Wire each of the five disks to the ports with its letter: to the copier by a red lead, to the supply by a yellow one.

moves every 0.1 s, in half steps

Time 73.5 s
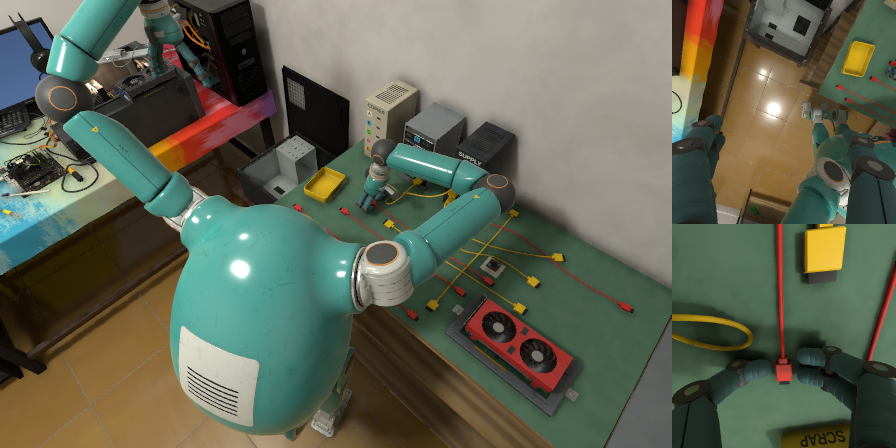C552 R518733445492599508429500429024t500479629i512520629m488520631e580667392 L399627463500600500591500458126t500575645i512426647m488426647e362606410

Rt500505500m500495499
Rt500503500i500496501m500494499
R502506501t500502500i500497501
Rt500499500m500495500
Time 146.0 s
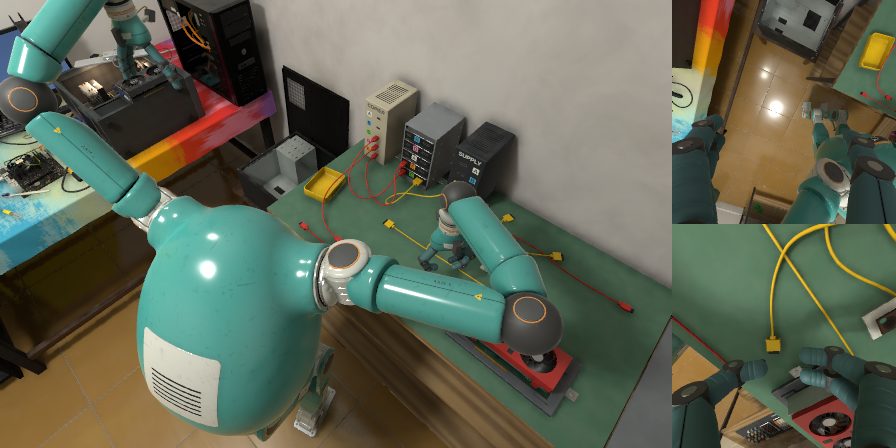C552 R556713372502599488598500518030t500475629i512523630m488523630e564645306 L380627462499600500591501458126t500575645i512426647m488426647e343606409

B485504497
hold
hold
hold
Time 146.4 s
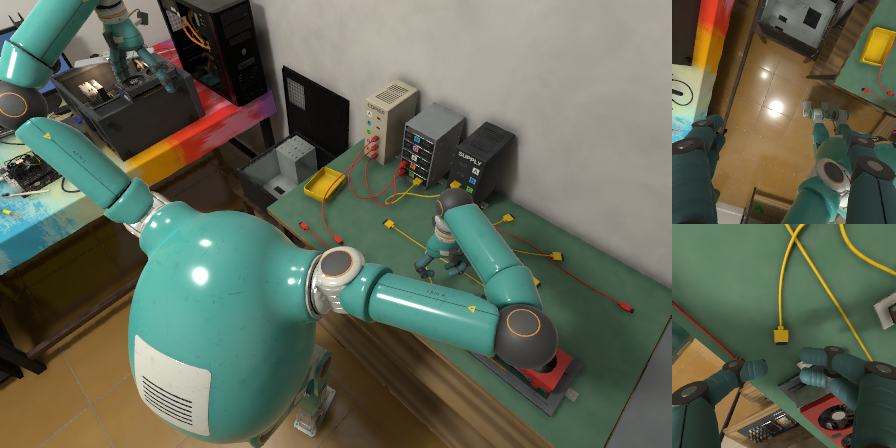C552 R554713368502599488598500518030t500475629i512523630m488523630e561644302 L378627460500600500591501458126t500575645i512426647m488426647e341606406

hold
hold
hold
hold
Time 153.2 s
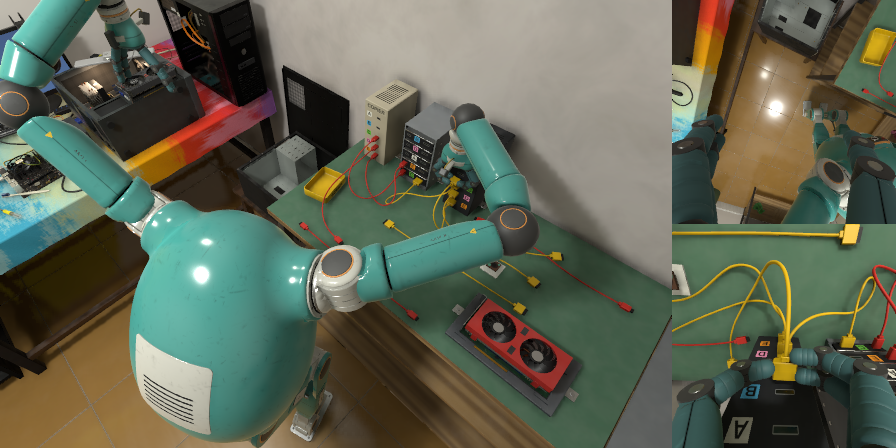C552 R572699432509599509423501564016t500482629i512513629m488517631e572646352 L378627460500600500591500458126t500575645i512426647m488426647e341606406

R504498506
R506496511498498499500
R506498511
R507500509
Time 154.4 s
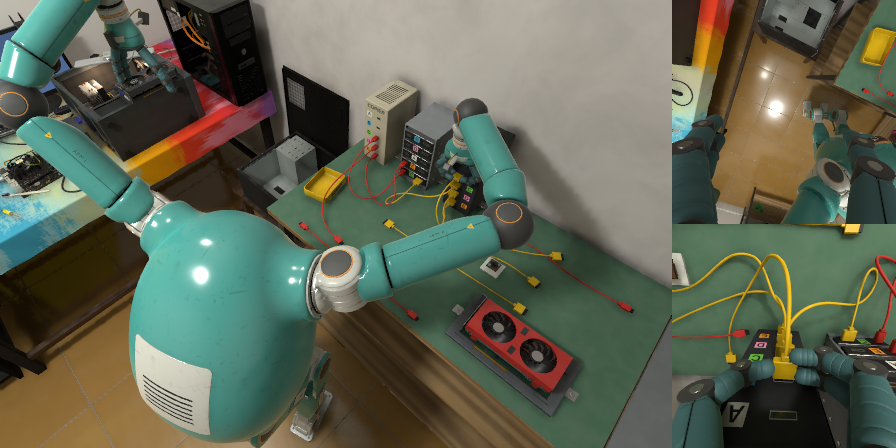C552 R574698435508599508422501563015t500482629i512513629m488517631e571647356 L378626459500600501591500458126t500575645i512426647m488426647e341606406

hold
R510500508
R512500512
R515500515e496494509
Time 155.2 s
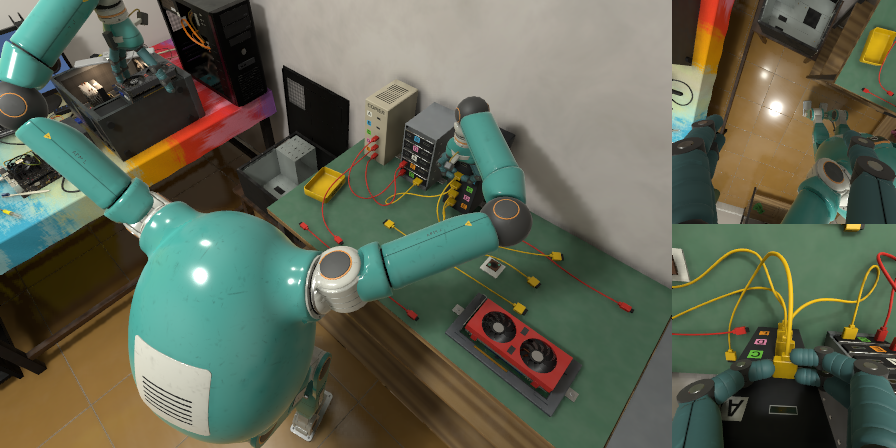C552 R575698436508599508422502562016t500483629i512513628m488517631e571646358 L378626459500600501591500458126t500575645i512426647m488426647e341606406

hold
R514500514
R510500508
R505500504
R500500500
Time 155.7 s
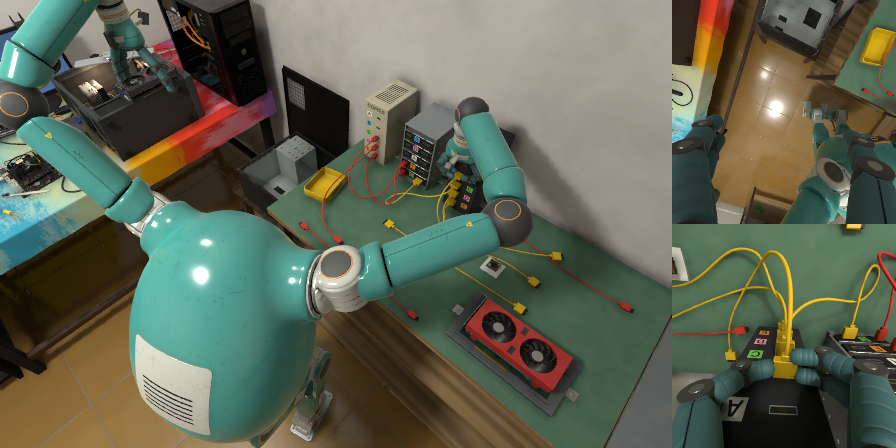C552 R575698436509599508422502562016t500482629i512513628m488517631e571646357 L378626459500600501591500458126t500575645i512426647m488426647e341606406

R500500500
R500500500
hold
Rt500510494i500495498m500488494
Rt500506496i500497499m500492496
Rt500502499i500499500m500497499
Rt500499500i500501500m500501500
Rt500498500i500502500m500502500
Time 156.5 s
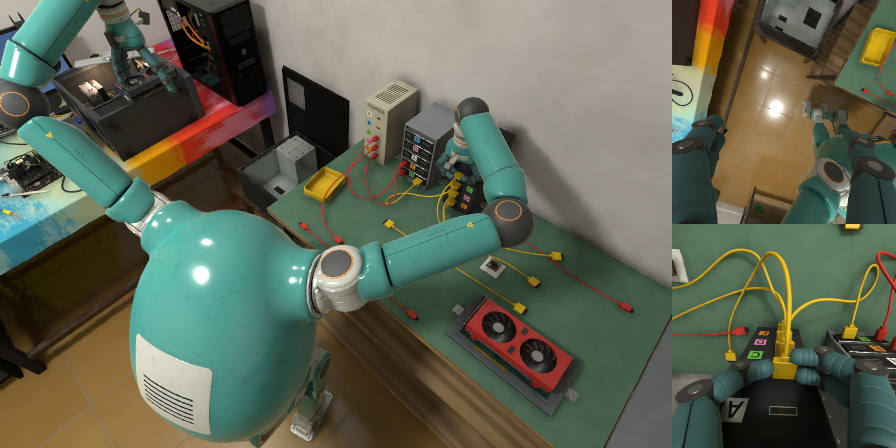C552 R575698436509599509422501563018t500481629i512514629m488518631e571646356 L378627460500600500591500458126t500575645i512426647m488426647e341606406

Rt500497500i500503500m500503500
Rt500496500i500504500m500504500
Rt500493500i500510501m500508499
Rt500495500
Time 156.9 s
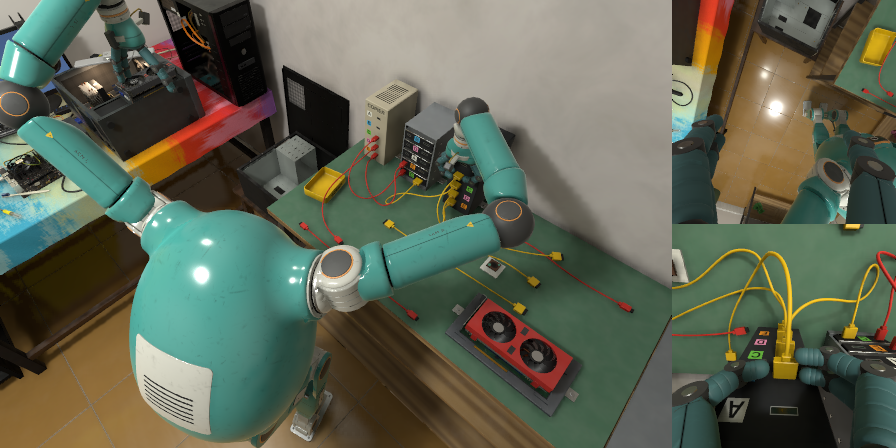C552 R575698436509599509422501563029t500476629i512520629m488524631e571646356 L378627460500600500591500458126t500575645i512426647m488426647e341606406

Ri500506501m500506499
Ri500503501m500501500
R498500499m500499500
R491486490m500498500
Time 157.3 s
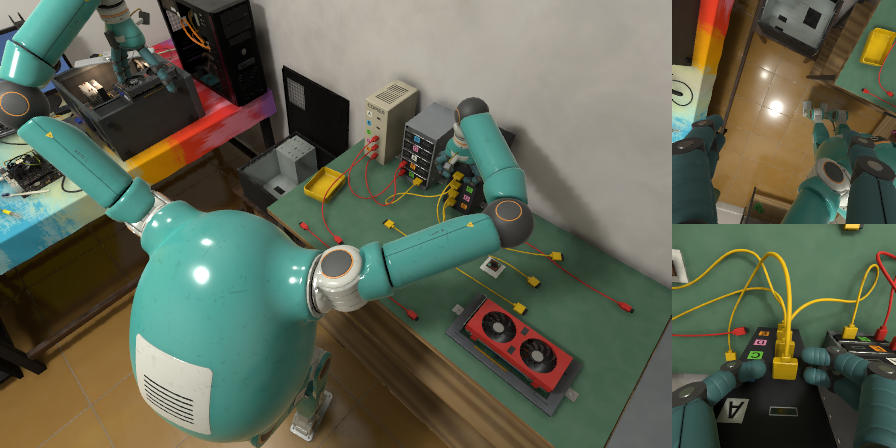C552 R575698436509599508422501563034t500474629i512525630m488526630e571646356 L378627460500600500591500458126t500575645i512426647m488426647e341606406

R481466477500502500500
R486456455500516500500
R500458433500532500500
R520474417499548502500
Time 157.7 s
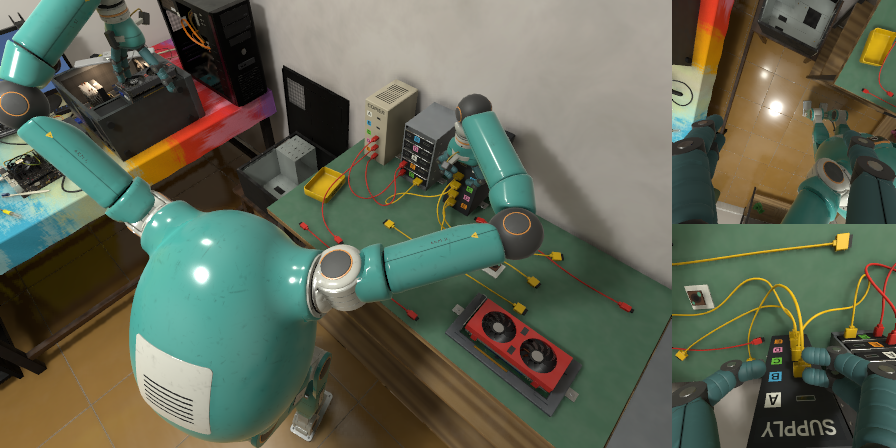C552 R573690426510599508431501572034t500474629i512525630m488525630e571644348 L378627460500600500591500458126t500575645i512426647m488426647e341606406

R538494410499562502500
R550512411499566502500
R555522415499566502500
R558534423500564500500
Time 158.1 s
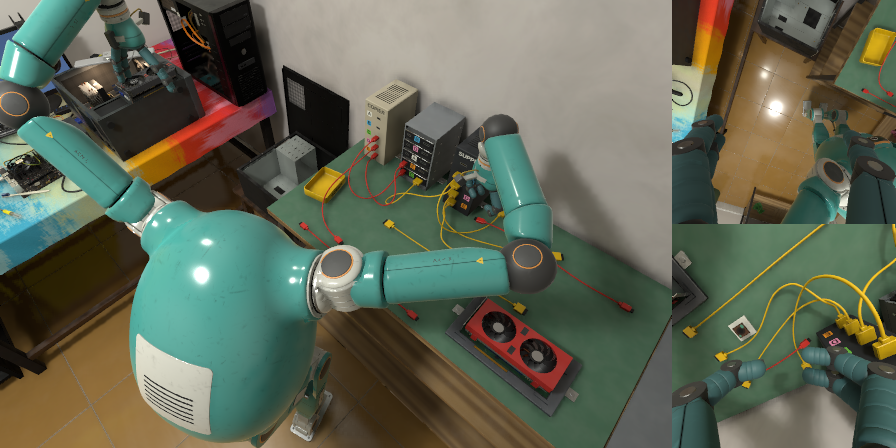C552 R585692404512599502479501598034t500474629i512525630m488525630e571644331 L378627460500600500591500458126t500575645i512426647m488426647e341606406

R561548432500562500500
R565556438500560500500
R566558441500560500500
R566556441500560500500
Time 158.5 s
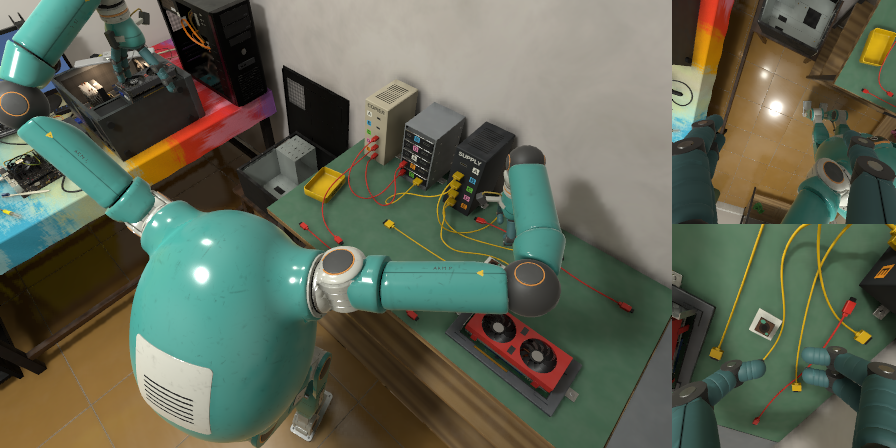C552 R599704390511599496525501597034t500474629i512525630m488525630e570645322 L378627460500600500591500458126t500575645i512426647m488426647e341606406

R566556441500558500500
R565558443500558500500
R563558444500558500500
R557554448500552500500
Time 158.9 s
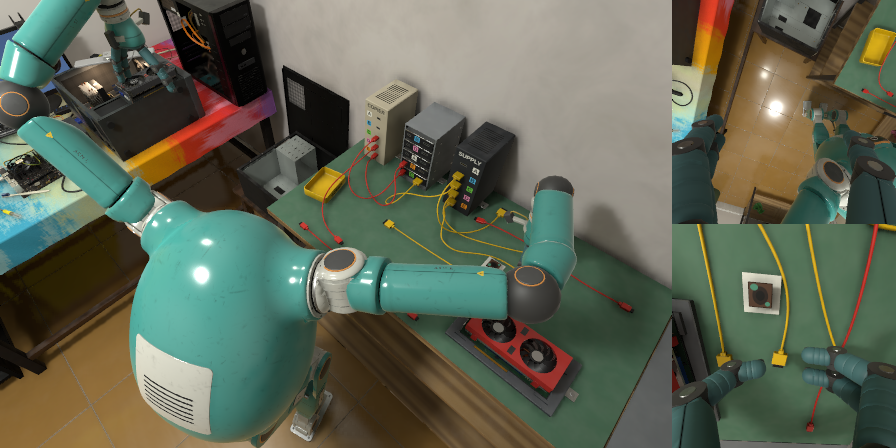C552 R613717377508599492565501576034t500474629i512525630m488525630e570646320 L378627460500600500591500458126t500575645i512426647m488426647e341606406

R549548455501544498500
R531542474501526498500
R511536489498510499500
R501520498
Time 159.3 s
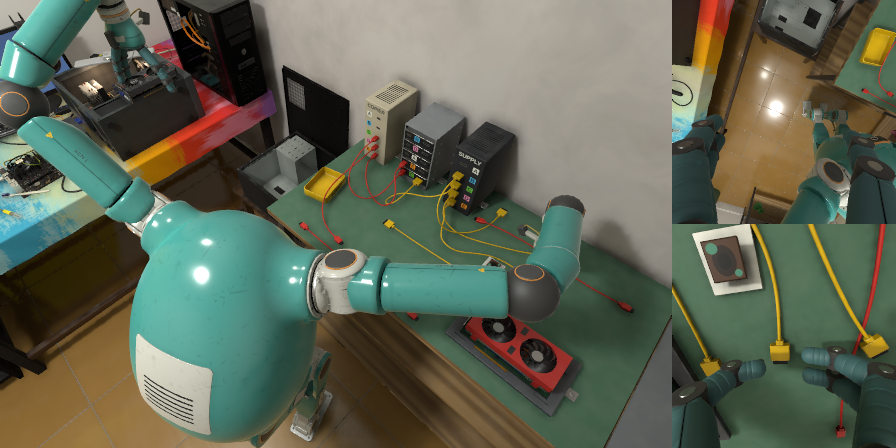C552 R619726372507599490577501564034t500474629i512525630m488525630e570648321 L378627460500600500591500458126t500575645i512426647m488426647e341606406

R499506502
hold
R500500500
R500502500
R497512497503502499500
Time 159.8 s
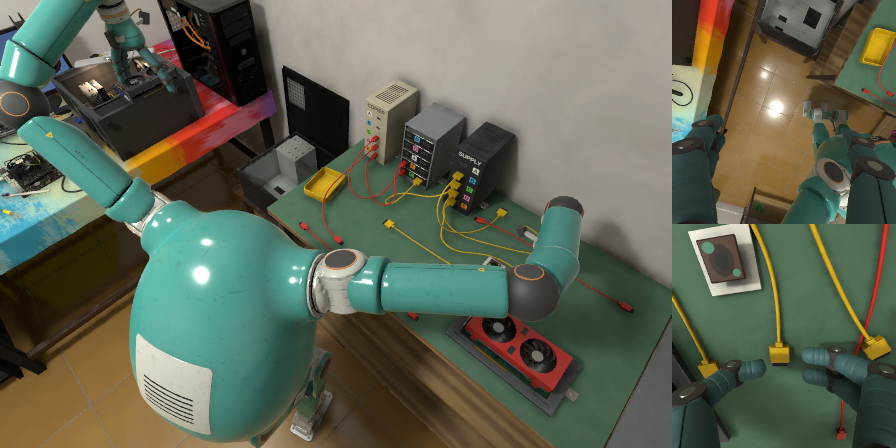C552 R619726373508599490577501564034t500474629i512525630m488525630e570648321 L378627460500600500591500458126t500575645i512426647m488426647e341606406

R492526494503504499500
R493528495
R496526498
R500522500
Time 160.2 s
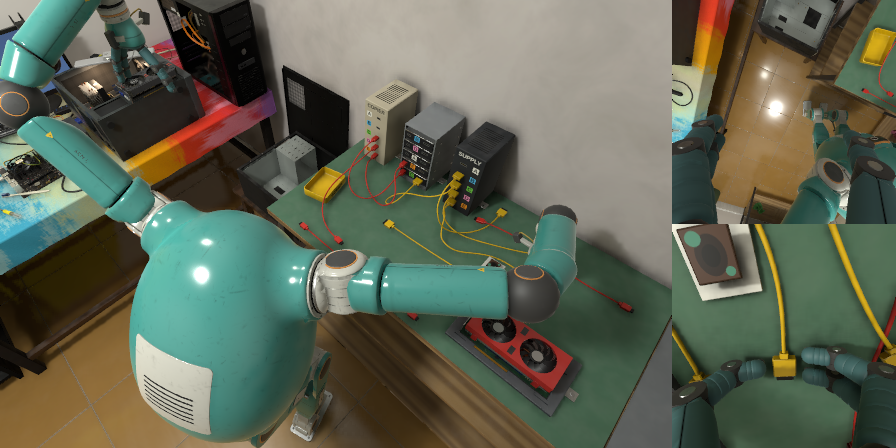C552 R617732372508599491578500563034t500474629i512525630m488525630e570648321 L378627460500600500591500458126t500575645i512426647m488426647e341606406

R500516500
R500508500
R498508499500500500500
Ri500501502
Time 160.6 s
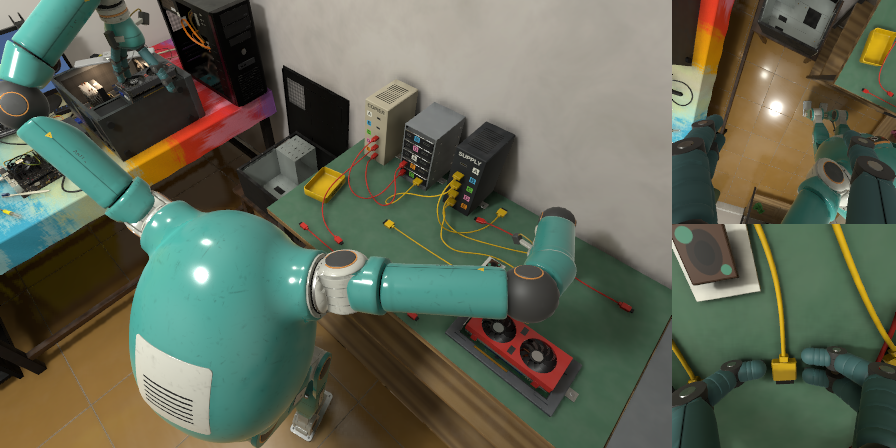C552 R617733372508599492578499563033t500474629i512524629m488525630e571649321 L378627460500600500591500458126t500575645i512426647m488426647e341606406

Rt500502501i500498502m500497500
Rt500511501i500490502m500488500
hold
Rt500510500i500489501m500488500
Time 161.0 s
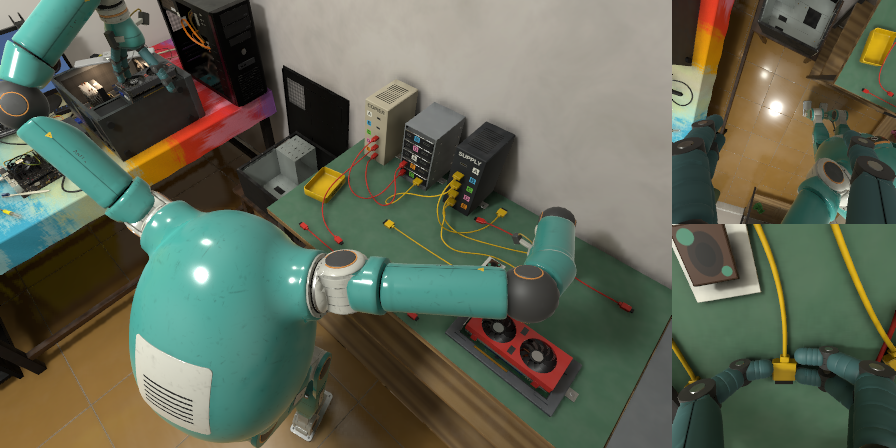C552 R617733372508599492578499563018t500482629i512517630m488518631e570649321 L378627460500600500591500458126t500575645i512426647m488426647e341606406

Rt500497500i500501501m500499499
Rt500501497i500501499m500495496
Rt500506495i500499498m500491494
Rt500508495i500497498m500490494
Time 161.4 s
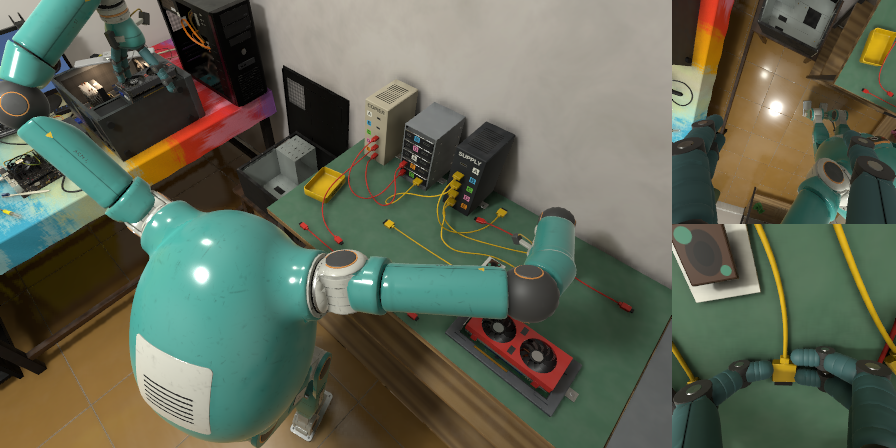C552 R617733372508599491578499563017t500482627i512514628m488517630e571649321 L378627460500600500591500458126t500575645i512426647m488426647e341606407

Rt500510496i500495499m500488495
Rt500511496i500495499m500487495
Ri500496500
Rm500486495
Ri500496499m500486494
hold
R501500498
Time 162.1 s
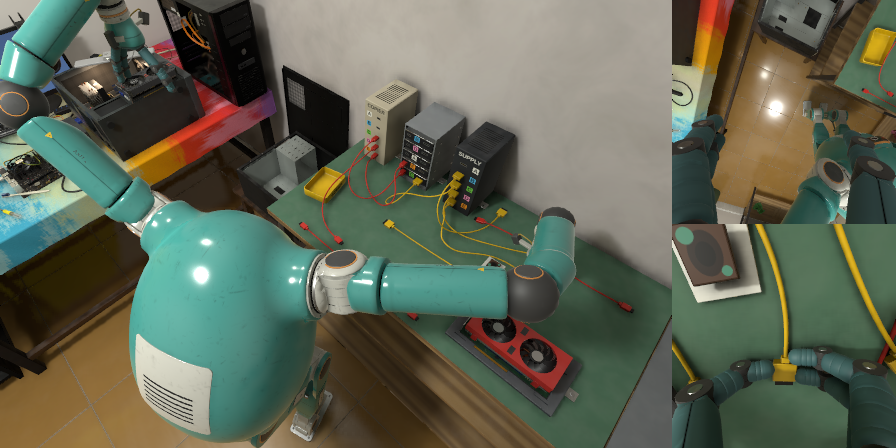C552 R617733372508599491578499563015t500482628i512512628m488517631e571649321 L378627460500600500591500458126t500575645i512426647m488426647e341606406

R500492500
R500476500
R497460501503498499500t500508496i500498500m500488495
R485442511503490499500t500507496i500499500m500489495
